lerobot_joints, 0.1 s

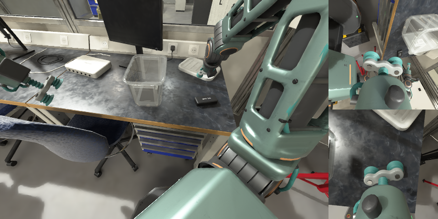R joints 170 6 -33 128 5 -8 165, 428 -513 199, 39 -38 -84, -40 -89 22, 40. L joints 144 27 64 96 40 -60 44, 473 52 332, -9 -51 -85, 60 -71 37, 40. Torso joints 587. Camera 113 -43 544, 53 -37 -76, -58 -82 0
{"right_j1.pos": 169.8, "right_j2.pos": 5.8, "right_j3.pos": -33.5, "right_j4.pos": 127.5, "right_j5.pos": 4.7, "right_j6.pos": -8.1, "right_j7.pos": 164.9, "right_grip.pos": 100, "left_j1.pos": 144.4, "left_j2.pos": 26.9, "left_j3.pos": 64.1, "left_j4.pos": 96.2, "left_j5.pos": 40.3, "left_j6.pos": -59.6, "left_j7.pos": 44.1, "left_grip.pos": 100, "t1.pos": 586.6}

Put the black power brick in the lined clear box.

{"right_j1.pos": 167.7, "right_j2.pos": 6.4, "right_j3.pos": -43.4, "right_j4.pos": 130.1, "right_j5.pos": -3.2, "right_j6.pos": -3.3, "right_j7.pos": 163.6, "right_grip.pos": 100, "left_j1.pos": 144.3, "left_j2.pos": 26.8, "left_j3.pos": 64.0, "left_j4.pos": 95.9, "left_j5.pos": 40.3, "left_j6.pos": -59.7, "left_j7.pos": 44.0, "left_grip.pos": 100, "t1.pos": 586.0}
